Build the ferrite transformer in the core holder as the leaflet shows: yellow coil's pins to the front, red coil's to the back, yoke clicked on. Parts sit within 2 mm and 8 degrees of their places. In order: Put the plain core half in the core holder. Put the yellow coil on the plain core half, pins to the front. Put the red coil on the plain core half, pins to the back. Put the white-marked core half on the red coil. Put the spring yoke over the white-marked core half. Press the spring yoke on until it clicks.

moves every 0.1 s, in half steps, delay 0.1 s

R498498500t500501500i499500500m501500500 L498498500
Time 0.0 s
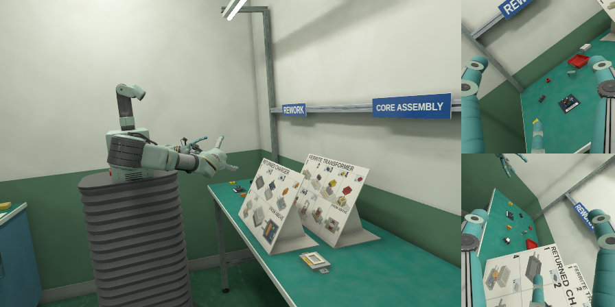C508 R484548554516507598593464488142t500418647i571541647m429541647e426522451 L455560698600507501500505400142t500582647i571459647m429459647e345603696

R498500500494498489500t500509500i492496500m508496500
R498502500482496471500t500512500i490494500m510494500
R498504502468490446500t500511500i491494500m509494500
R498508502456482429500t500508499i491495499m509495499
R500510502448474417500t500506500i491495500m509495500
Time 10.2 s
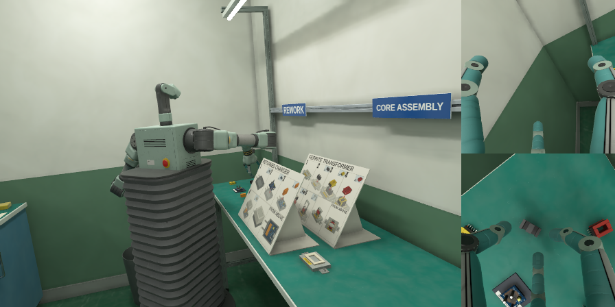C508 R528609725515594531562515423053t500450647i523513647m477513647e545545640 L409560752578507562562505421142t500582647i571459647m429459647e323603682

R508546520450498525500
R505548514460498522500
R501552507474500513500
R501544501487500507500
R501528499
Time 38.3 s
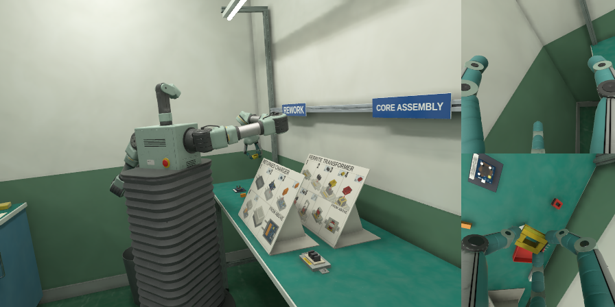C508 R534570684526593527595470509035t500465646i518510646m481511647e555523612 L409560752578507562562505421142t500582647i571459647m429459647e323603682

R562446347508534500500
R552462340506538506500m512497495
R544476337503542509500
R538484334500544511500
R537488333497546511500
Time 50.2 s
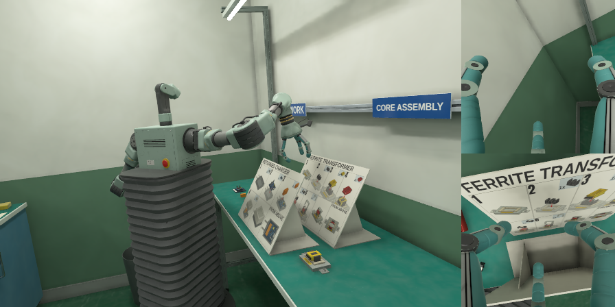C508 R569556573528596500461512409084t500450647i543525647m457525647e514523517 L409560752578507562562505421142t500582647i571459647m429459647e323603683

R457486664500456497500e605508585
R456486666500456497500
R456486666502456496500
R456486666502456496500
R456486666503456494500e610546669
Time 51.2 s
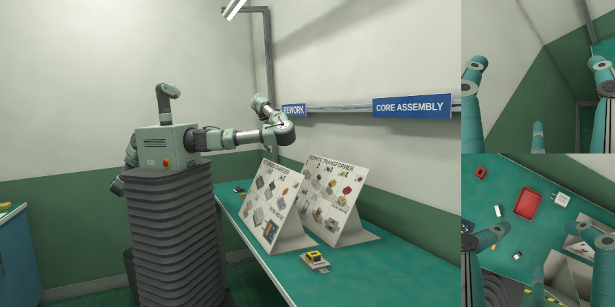C508 R552551641529594518521512403084t500450647i543525647m457525647e554530569 L409560752578507562562505421142t500582647i571459647m429459647e323603683

R462496666499458490500e513450636
R473522661499462493500e505472630
R485550652496468498500e501504626
R500586637496476504500e498542612
R515612621494484508500
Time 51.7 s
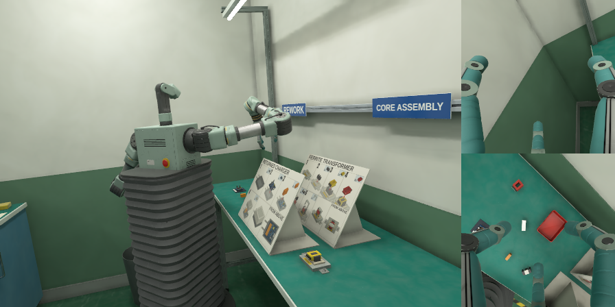C508 R546554674528593523546507412084t500450647i543525647m457525647e557522598 L409560752578507562562505421142t500582647i571459647m429459647e323603682

R525630605491490511500
R531638597491492514500
R531642594491494514500
R533644593491494514500
R533644593491494514500
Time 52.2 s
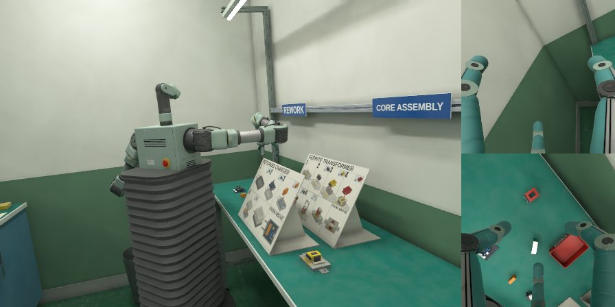C508 R551580696519597518552506415084t500450647i543525647m457525647e555535616 L409560752578507562562505421142t500582647i571459647m429459647e323603682

R533642590491494514500
R529628580493496513500
R525608564494498511500
R517572539497498506500
hold
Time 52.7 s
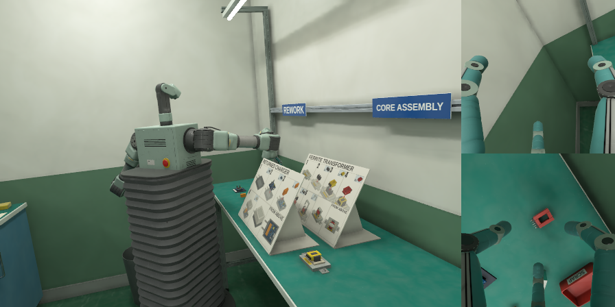C508 R556606714509599512555505416084t500450647i543525647m457525647e547548634 L409560752578507562562505421142t500582647i571459647m429459647e323603682

R503514503
hold
hold
hold
hold
hold
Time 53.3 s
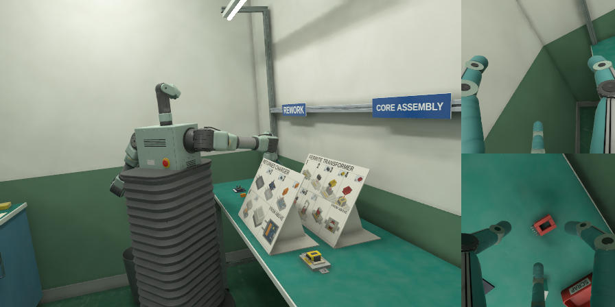C508 R557609715509599512555505417084t500450647i543525647m457525647e545550638 L409560752578507562562505421142t500582647i571459647m429459647e323603682

R502498496
hold
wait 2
Rt500511500i496498500m509494500
Rt500519500m512493500
Rt500519500m512493500
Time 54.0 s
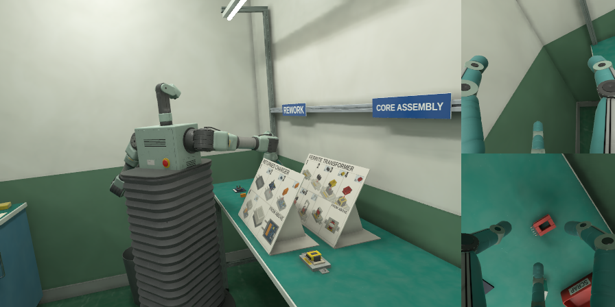C508 R557609715509599512555505417081t500452647i542525647m458524647e545550637 L409560752578507562562505421142t500582647i571459647m429459647e323603682

Rt500512500m511493500
Rm509495500
Rt500502500
hold
hold
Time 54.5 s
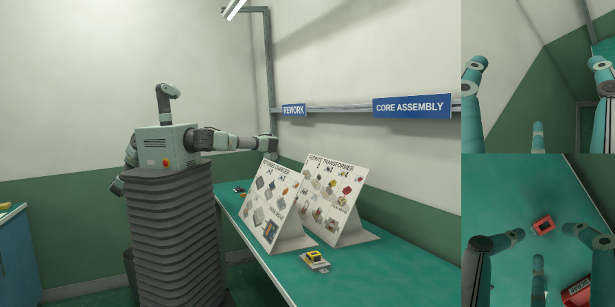C508 R557609715509599512555505417053t500471647i539523647m474515647e545550637 L409560752578507562562505421142t500582647i571459647m429459647e323603682

hold
R504526502488496508500
R510556505480494516500
R510576505477492516500
R506578503484494512500
R501558499
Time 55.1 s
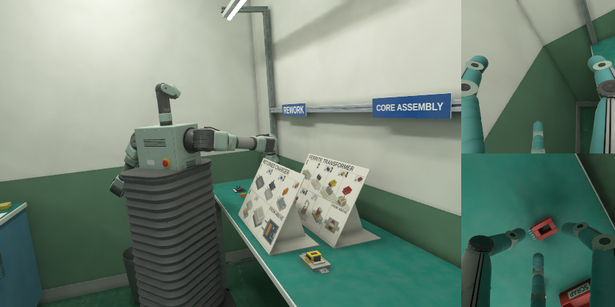C508 R558616715502600504557502418052t500471647i539523647m475514647e541552645 L409560752578507562562505421142t500582647i571459647m429459647e323603682

hold
hold
R499500496500500500500
hold
hold
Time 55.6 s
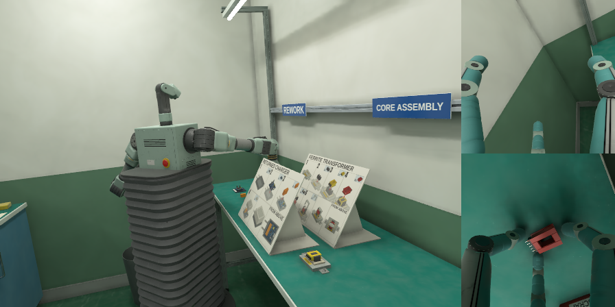C508 R559624715500600500558500419052t500471647i539523647m476514647e537555649 L409560752578507562562505421142t500582647i571459647m429459647e323603682

Ri499499500m499500500
Rt500505500i496497500m504497500
hold
Rt500505500m505497500
Rt500505500i495498500m505497500
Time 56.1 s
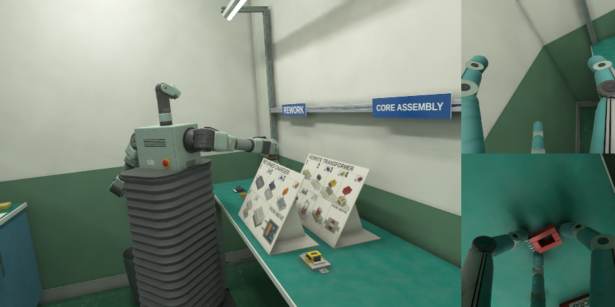C508 R559624715500600500558500419046t500476647i537521647m477513647e537554649 L409560752578507562562505421142t500582647i571459647m429459647e323603682

Rt500505500i495498500m506497500
Rt500505500i495498500m506497499
Rt500506500i495497500m506496499
Rt500502499i498498499m505497498
Rt500505497i493496498m509494496
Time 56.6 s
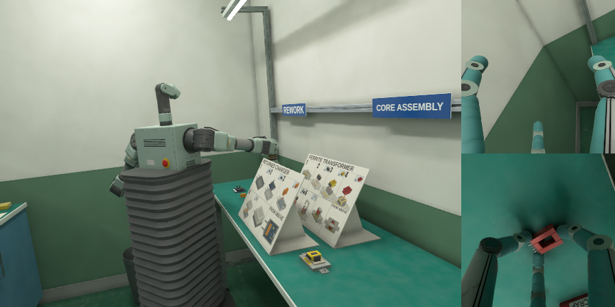C508 R558624715499600499558500419038t500481648i532519647m478513648e537554649 L409560752578507562562505421142t500582647i571459647m429459647e323603682

Rt500507496i489494497m514492494
Rt500509496i488493497m514492494
hold
hold
Rt500507497i488494497
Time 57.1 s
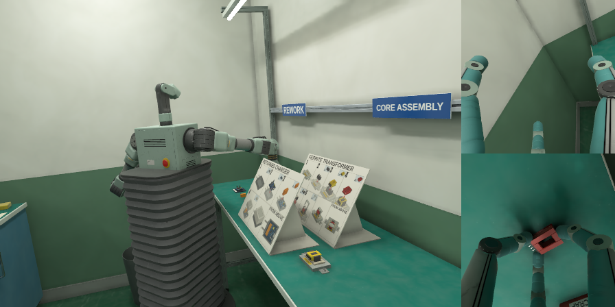C508 R558624715500600500558500419036t500482646i532518647m479512647e537554649 L409560752578507562562505421142t500582647i571459647m429459647e323603682

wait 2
R501486499
R500468497501500499500
R500434492504502496500e523478478
R499406482507504493500
R497392465515510486500
R496388449520514481500
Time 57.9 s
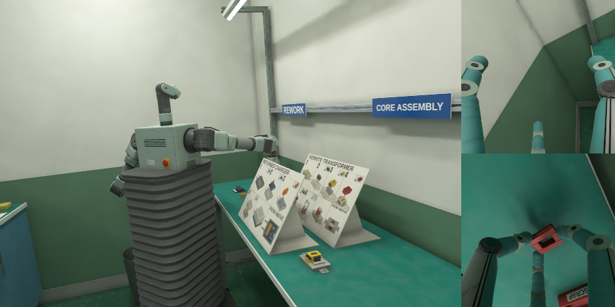C508 R559616715501600501558500418036t500482646i532518647m480512647e540551645 L409560752578507562562505421142t500582647i571459647m429459647e323603682

R495390436525518477500
R495382425530520474500
R494372418535522470500
R493364405539526469500i488495496m513493494
R493362397542530471500e532464371
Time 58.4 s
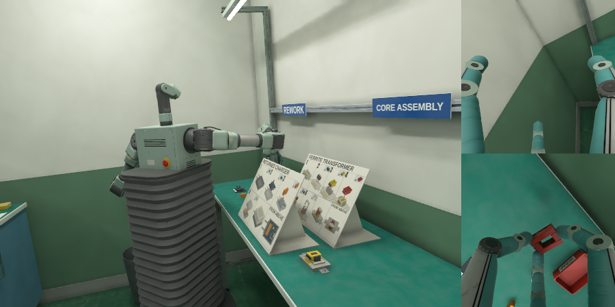C508 R559593703519597518548507412036t500482646i532518647m480512647e553544623 L409560752578507562562505421142t500582647i571459647m429459647e323603682

R498374381540536478500
R501392367536544488500
R508420352525554501500
R511444340519562512500
R514464335515566519500
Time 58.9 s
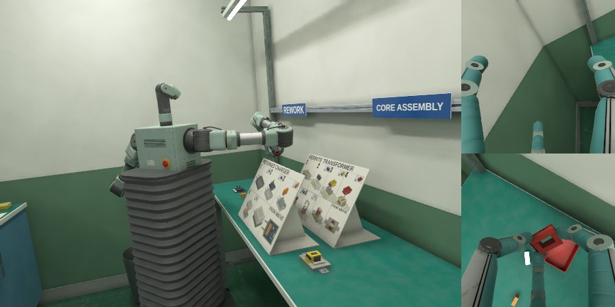C508 R559569680539585534525526407036t500482646i531518646m480512647e558537595 L409560752578507562562505421142t500582647i571459647m429459647e323603683

R516474331514570523500
R516480328511572523500
R516480328509572521500
R516480328509572519500
R517480329511574517500
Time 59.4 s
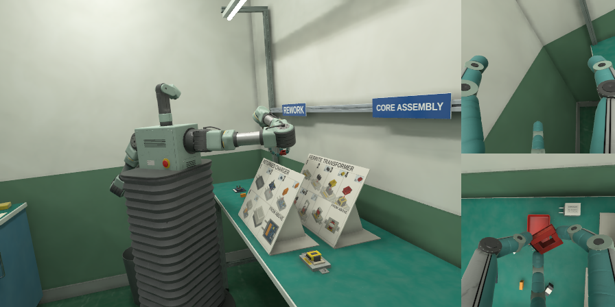C508 R563563645541588523476535410036t500482646i531518646m480512647e553533567 L409560752578507562562505421142t500582647i571459647m429459647e323603683

R517482329511574514500
R516480331510574513500
R515480329510574510500
R515480329510574507500
R515480329510576505500
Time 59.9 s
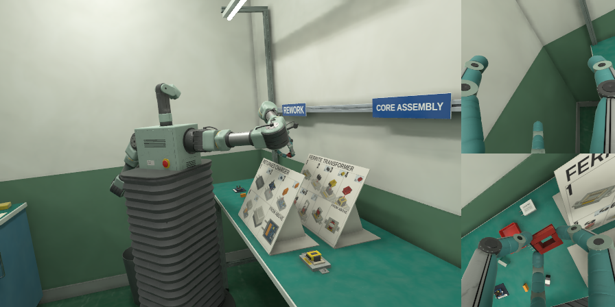C508 R567560611540591509431536437036t500482646i531518646m480512647e539529539 L409560752578507562562505421142t500582647i571459647m429459647e323603683

R516480331510576505500e406494410
R516480331510576502500i488495497m514494495e405492420
R516482339510572499500e406486430
R509488381506552497500e429484451
R503490434
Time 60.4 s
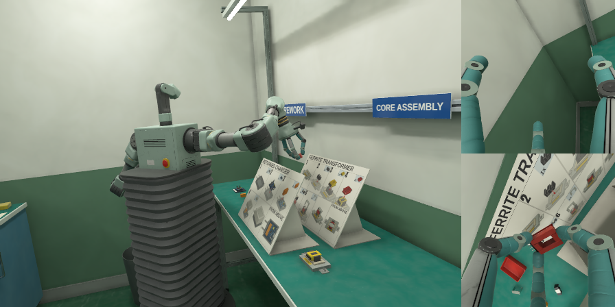C508 R571557576539592495409537484036t500482646i531519646m480512647e519527520 L409560752578507562562505421142t500582647i571459647m429459647e323603683

hold
hold
hold
hold
hold
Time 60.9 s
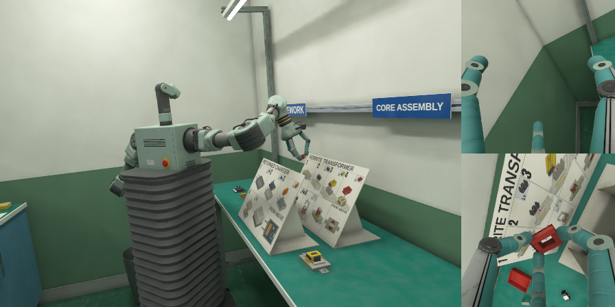C508 R572556568539592491408538495036t500482646i531519646m480513648e514525517 L409560752578507562562505421142t500582647i571459647m429459647e323603683

hold
R494496500
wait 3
Rm513492494
hold
hold
R503492445503524497500
R509488393506548494500
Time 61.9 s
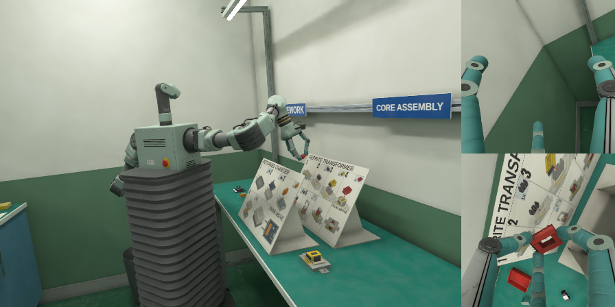C508 R572556568539592491408538495036t500482646i531519646m479512648e514525517 L409560752578507562562505421142t500582647i571459647m429459647e323603683

R514482346509566492500e420484460
R514480332510572490500e422482464
R515480329507574487500e436488473
R515480329507574485500e447498479
R516482331506574483500e451488483
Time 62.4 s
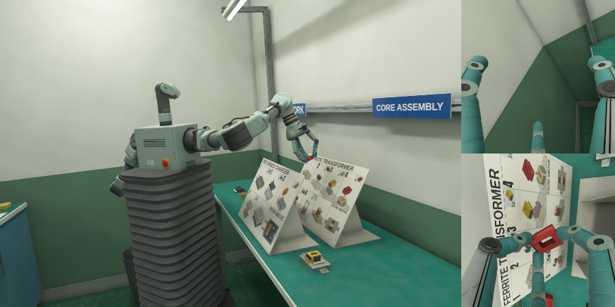C508 R575553541537591481416542534036t500482646i531519646m479512648e502523511 L409560752578507562562505421142t500582647i571459647m429459647e323603683

R515480329506574480500m514494493e459494486
R515480329506572478500e466484491
R515480329506572475500e478492494
R515482329506572475500e487486498
R513486331506570475500e500482503
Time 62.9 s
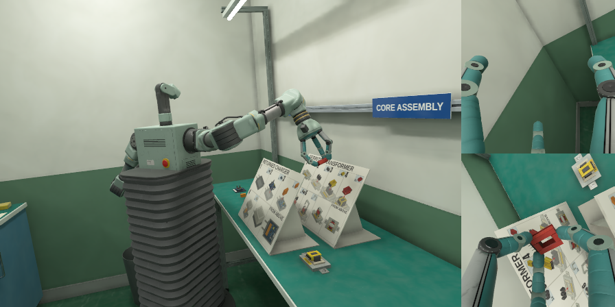C508 R579550506536587467449548572036t500482646i531519646m480513647e494522508 L409560752578507562562505421142t500582647i571459647m429459647e323603683

R507504336508562479500e507490504
R497532349510550488500
R478574386515524505500
R458614430521498522500
R447640470525474535500m513492494
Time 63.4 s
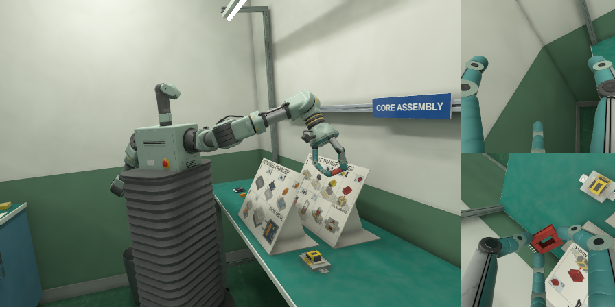C508 R580553474530587460487545588036t500482646i531519646m480513647e495521509 L409560752578507562562505421142t500582647i571459647m429459647e323603683

R441652493529460539500e503556494
R439654505531454539500e504558499
R437656510533452538500e511562503
R440658510534452533500e527564508
R447654508532456528500e535570514
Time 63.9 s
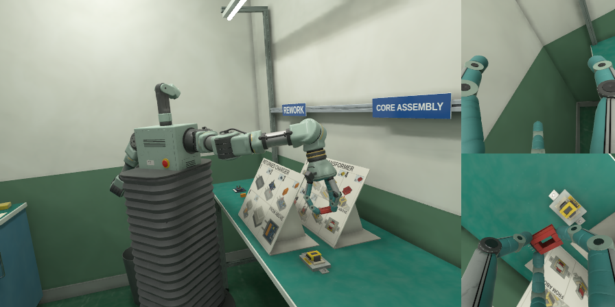C508 R568584471513598483457521588036t500482646i531519646m480512647e496532508 L409560752578507562562505421142t500582647i571459647m429459647e323603683

R462636506524468519500
R476612506514482512500
R487572504505492506500
R494538503
hold
